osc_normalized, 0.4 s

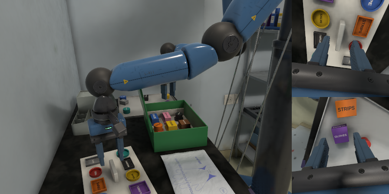R 332 -244 65, 0 0 -100, 82 58 0, 53. L 620 213 67, 0 0 -100, 98 21 0, 44. Base. Camera 581 717 432, -13 -93 -35, -99 16 -5

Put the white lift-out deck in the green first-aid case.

[0.000, 0.000, 0.000, 0.000, 0.000, 0.000, -0.13, -0.006, 0.000, -0.165, -0.002, -0.011, -0.005, 0.36, 0.000, 0.000, 0.000]
